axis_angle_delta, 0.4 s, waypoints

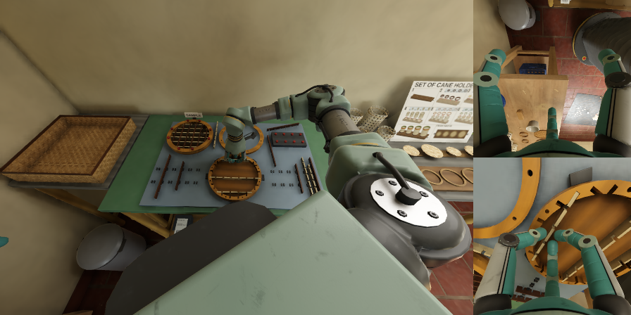R 475 -259 45, 2 -1 -100, -85 52 -2, 13, tips 0 -19 146, 10 7 146, -11 7 146. L 359 402 316, 0 0 -100, 0 -100 0, 142, tips 0 82 147, 71 -41 147, -71 -41 147. Base. Head -30 53. Camera 89 -37 645, 52 -31 -80, -51 -86 0

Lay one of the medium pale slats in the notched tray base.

right position: -5.3 -3.3 2.4; rotation: 0.02 -0.10 0.99 9.6; gripper: 6.2; thumb: 0.0 -2.2 0.1; index: 2.4 1.3 0.1; middle: -2.3 1.2 0.1
left position: 0.0 0.0 0.0; rotation: 0.51 -0.85 -0.14 0.1
base: 0.0 0.0 0.0
